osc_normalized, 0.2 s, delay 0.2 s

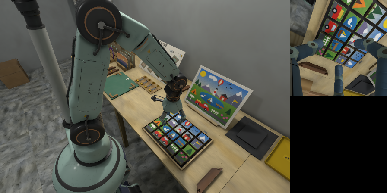R 345 -68 192, 1 0 -100, 100 9 1, 66, tips 0 -41 146, 36 21 146, -36 21 146. Base. Camera 0 -418 805, 36 63 -69, 85 -53 -4

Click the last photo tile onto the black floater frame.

done
